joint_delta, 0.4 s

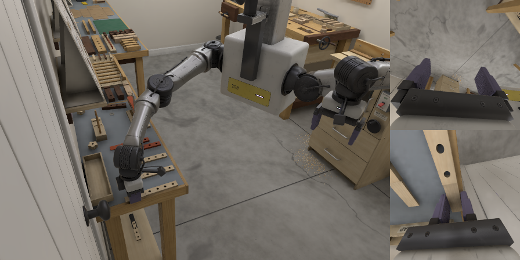R joints 86 0 -107 34 -78 77 58, 695 -53 13, 0 0 -100, 42 91 0, 26. L joints 10 114 12 123 122 -94 35, 322 410 316, 0 0 -100, 0 -100 0, 94. Torso joints 359. Base. Camera 1080 531 784, -62 -52 -59, -65 76 2

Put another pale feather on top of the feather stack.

R506510500520500501511474 B500500500
